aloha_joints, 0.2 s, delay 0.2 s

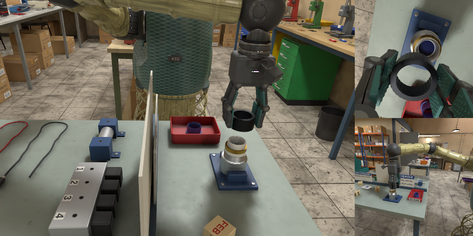R joints 109 12 78 83 110 85 -113, 770 133 997, -1 0 -100, 1 -100 0, 56. Torso joints 545. Base. Camera 1298 -52 1270, -88 6 -46, 5 100 4
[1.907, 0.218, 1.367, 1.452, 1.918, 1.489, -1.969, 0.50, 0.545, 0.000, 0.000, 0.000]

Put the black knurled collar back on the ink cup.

[1.879, 0.215, 1.348, 1.391, 1.894, 1.483, -2.028, 0.42, 0.546, 0.000, 0.000, 0.000]
